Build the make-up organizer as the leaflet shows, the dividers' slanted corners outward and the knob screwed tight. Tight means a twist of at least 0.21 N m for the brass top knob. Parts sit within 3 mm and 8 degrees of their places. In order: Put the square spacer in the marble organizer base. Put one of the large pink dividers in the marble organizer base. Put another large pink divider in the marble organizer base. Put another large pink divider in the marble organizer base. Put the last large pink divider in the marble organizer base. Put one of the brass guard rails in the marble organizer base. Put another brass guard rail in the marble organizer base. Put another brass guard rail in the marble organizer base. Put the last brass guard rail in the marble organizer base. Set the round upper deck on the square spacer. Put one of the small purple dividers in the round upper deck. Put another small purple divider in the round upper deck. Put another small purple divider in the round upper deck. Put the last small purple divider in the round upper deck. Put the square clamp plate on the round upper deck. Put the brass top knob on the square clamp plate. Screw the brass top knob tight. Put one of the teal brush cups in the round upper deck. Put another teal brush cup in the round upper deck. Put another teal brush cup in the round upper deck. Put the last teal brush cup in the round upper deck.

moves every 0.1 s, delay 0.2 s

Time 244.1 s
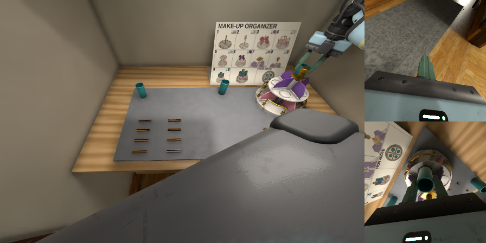C556 R633579372497600498576501436039e627535297 L470724138535557426409500458000e429619184 E475556

hold
R499501500
R499503501
R500505500
R500506500
R500506500
R500500500
hold
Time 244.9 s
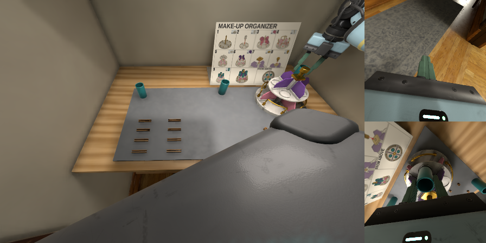C556 R633580372497600498576501436039e628535297 L470724138535557426409500458000e429619184 E475556

hold
hold
hold
hold
R500497500
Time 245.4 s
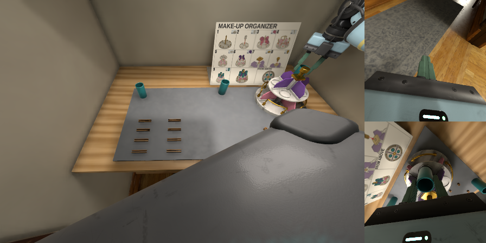C556 R633580372497600498576501436039e627535297 L470724138535557426409500458000e429619184 E475556

R500495500
hold
hold
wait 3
R500500500500500499500
R501501500501500498500
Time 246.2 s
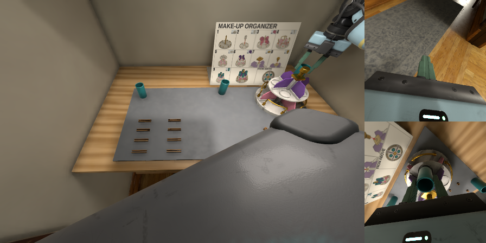C556 R633579372497600498576501436039e627535298 L470724138535557426409500457000e429619184 E475556

R501503500
R501504500
R500505501
R500506500
R499505500
